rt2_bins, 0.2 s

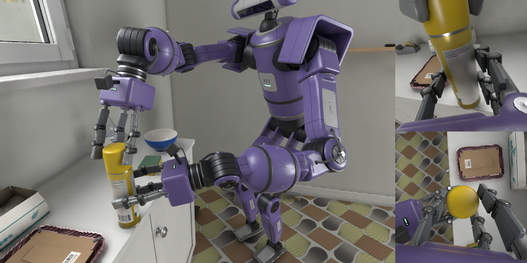R 774 200 200, 35 21 -91, 51 -86 0, 53. L 774 202 90, 87 -45 -21, -46 -89 0, 55. Camera 815 636 407, -46 -81 -37, -86 51 -2

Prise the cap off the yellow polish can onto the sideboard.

0 128 128 131 133 131 129 169 128 128 128 128 128 128 164
